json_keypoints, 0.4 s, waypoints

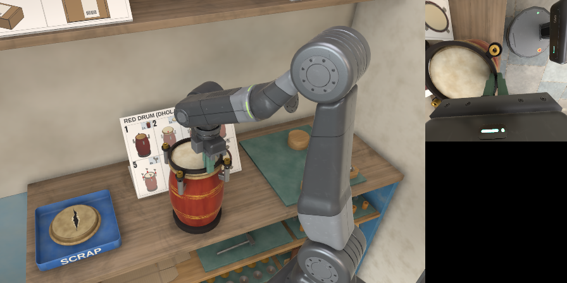R 456 18 287, -2 -1 -100, -98 18 2, 6. Base. Camera -112 510 967, 59 -52 -62, -66 -75 0
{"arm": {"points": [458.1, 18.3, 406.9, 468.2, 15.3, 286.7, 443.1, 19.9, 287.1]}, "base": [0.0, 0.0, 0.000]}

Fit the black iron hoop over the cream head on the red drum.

{"arm": {"points": [457.1, 18.6, 405.9, 475.2, 14.0, 285.6, 435.4, 21.4, 286.1]}}
